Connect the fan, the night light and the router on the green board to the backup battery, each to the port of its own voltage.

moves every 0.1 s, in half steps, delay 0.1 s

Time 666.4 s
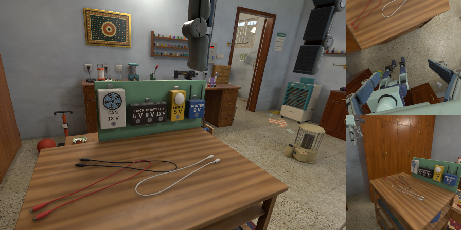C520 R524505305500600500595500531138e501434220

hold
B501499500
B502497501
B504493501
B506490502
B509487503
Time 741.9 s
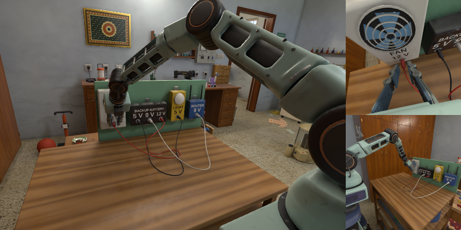C520 R439582447474579556590500543025e524478369

R537442423
R540446420500500500533e527418444
R537456428e526430446
R530466437497500499530e524448456
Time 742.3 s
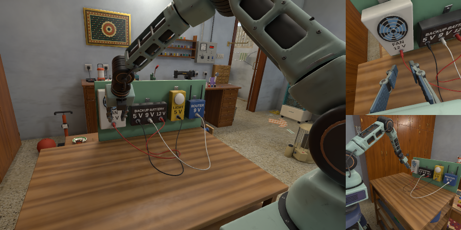C520 R447570430473578557591500542052e529461357

R521476455
R514484469
R508492483
hold
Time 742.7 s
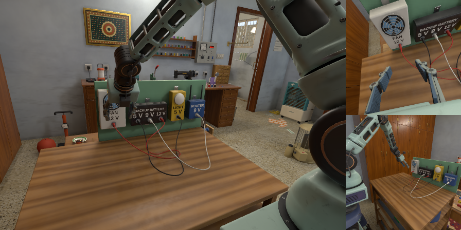C520 R451564421474579556591500542075e533455352

hold
hold
hold
hold
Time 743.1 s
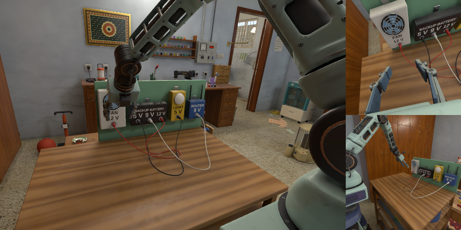C520 R451565421474579556591500542075e533455352

hold
hold
hold
hold
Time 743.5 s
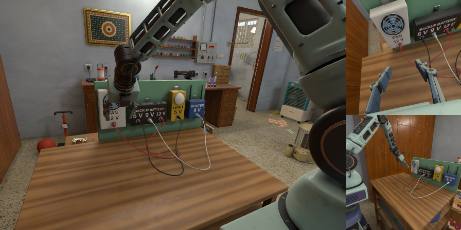C520 R451565421474579556591500542075e533455352

hold
hold
hold
hold
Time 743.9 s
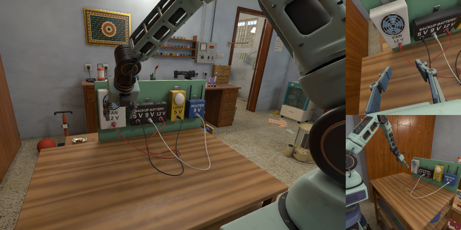C520 R451565421474579556591500542075e533455352

done
